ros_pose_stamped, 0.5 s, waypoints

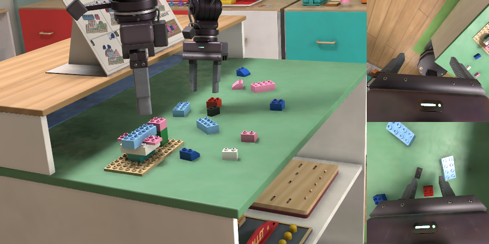R 505 -357 68, 6 20 -98, 97 -26 0, 52. L 492 281 247, 0 0 -100, 26 -97 0, 110. Base. Camera 241 1167 519, 20 -92 -33, -98 -18 -8
right_pose: {position: {x: 0.5055, y: -0.3568, z: 0.0681}, orientation: {x: -0.790, y: -0.605, z: -0.084, w: 0.064}}
right_gripper: {position: 0.0517}
left_pose: {position: {x: 0.4922, y: 0.2813, z: 0.2470}, orientation: {x: 0.992, y: 0.130, z: 0.002, w: 0.002}}
left_gripper: {position: 0.1100}
base: {forward: 0.0000, left: 0.0000, turn_left: 0.000}

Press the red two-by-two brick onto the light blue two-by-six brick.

right_pose: {position: {x: 0.4880, y: -0.4116, z: 0.0444}, orientation: {x: -0.787, y: -0.608, z: -0.085, w: 0.064}}
left_pose: {position: {x: 0.4922, y: 0.2809, z: 0.2468}, orientation: {x: 0.992, y: 0.130, z: 0.002, w: 0.002}}
